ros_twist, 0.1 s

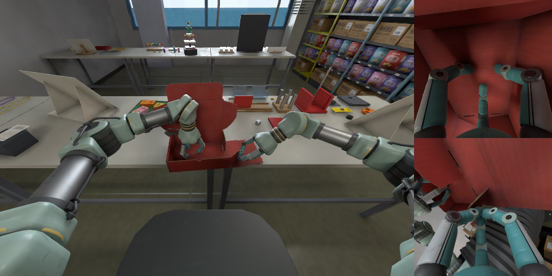R 483 -150 49, -6 70 -71, -82 -44 -37, 0, tips 0 -9 146, 3 4 144, -10 0 147. L 547 74 15, 2 0 -100, 87 49 2, 43, tips 0 32 145, 25 -13 144, -25 -14 144. Base. Head 0 42. Camera 105 -2 507, 74 0 -68, 0 -100 0

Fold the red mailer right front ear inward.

right_twist: {linear: {x: 0.073, y: 0.114, z: -0.005}, angular: {x: -0.49, y: 0.17, z: 0.36}}
right_gripper: {position: 0.000}
right_thumb: {thumb_x: 0.000, thumb_y: 0.000, thumb_z: 0.000}
right_index: {index_x: 0.000, index_y: 0.000, index_z: 0.000}
right_middle: {middle_x: 0.000, middle_y: 0.000, middle_z: 0.000}
left_twist: {linear: {x: 0.000, y: 0.000, z: 0.000}, angular: {x: 0.00, y: 0.00, z: 0.00}}
left_gripper: {position: 0.053}
left_thumb: {thumb_x: 0.000, thumb_y: 0.000, thumb_z: 0.000}
left_index: {index_x: 0.000, index_y: 0.000, index_z: 0.000}
left_middle: {middle_x: 0.000, middle_y: 0.000, middle_z: 0.000}
cmd_vel: {linear: {x: 0.000, y: 0.000}, angular: {z: 0.00}}
head: {pan: 0.00, tilt: 0.00}
